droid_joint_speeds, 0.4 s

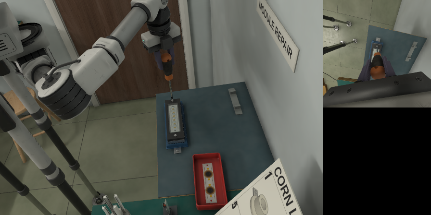R joints 85 102 -74 116 -72 98 -56, 616 -170 218, 0 0 -100, 100 2 0, 31. Torso joints 672. Camera 358 -880 759, 20 69 -70, 89 -43 -16

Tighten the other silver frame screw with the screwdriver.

[-0.01, 0.00, 0.00, -0.01, 0.00, -0.01, -2.18, 0.80, 0.000]
